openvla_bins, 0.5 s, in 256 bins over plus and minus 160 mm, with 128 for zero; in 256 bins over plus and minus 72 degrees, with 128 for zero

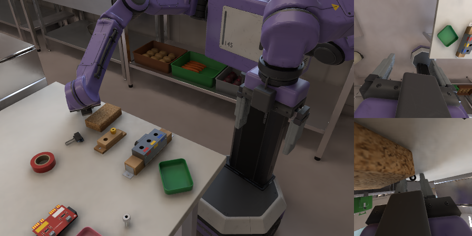R -315 -42 1001, -27 13 95, -92 24 -30, 36. L 166 28 561, 0 79 62, -71 -43 55, 94. Camera 608, 0 -78 -62

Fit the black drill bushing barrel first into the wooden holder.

128 125 126 128 128 128 0 128 128 128 128 128 128 255
